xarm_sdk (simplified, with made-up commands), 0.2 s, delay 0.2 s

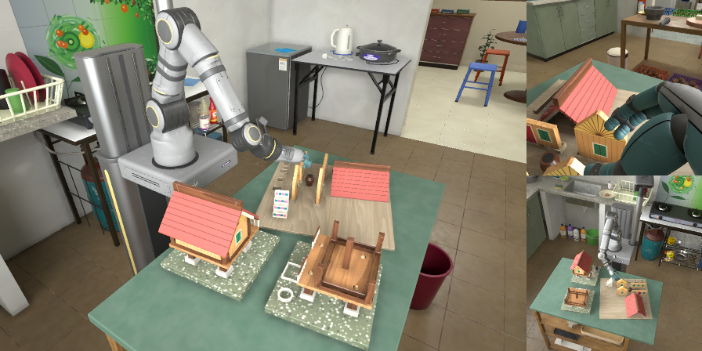R 431 138 156, -17 68 -72, 97 23 -1, 36, tips 13 15 104, 18 64 105, 4 64 105. Base. Camera 813 -649 641, -46 72 -52, 84 54 -1
arm.set_servo_cartesian([431.2, 138.1, 155.6, -179.4, -44.3, 103.1])
arm.set_gripper_position(381)
arm.move_thumb(12.5, 15.0, 104.3)
arm.move_index(17.7, 63.5, 105.4)
arm.move_middle(3.9, 63.8, 105.2)
base.move(0.0, 0.0, 0.0)

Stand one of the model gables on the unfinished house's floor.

arm.set_servo_cartesian([424.5, 142.8, 143.5, -179.6, -45.2, 107.0])
arm.set_gripper_position(378)
arm.move_thumb(12.8, 15.4, 104.8)
arm.move_middle(3.9, 63.8, 105.1)
base.move(-0.1, -0.1, 0.0)
